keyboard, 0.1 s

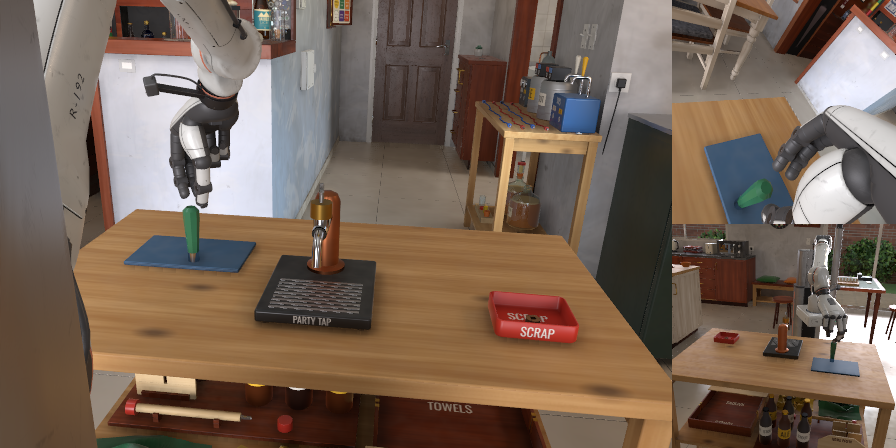R -246 302 979, 1 100 -1, -51 1 86, 43, tips 21 34 176, 33 99 178, 9 99 177, -14 57 94, -30 56 85. Camera 443, 1 34 94, 100 -3 0

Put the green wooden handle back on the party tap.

> a2 f8 s1 x3 middle 0 -1 0
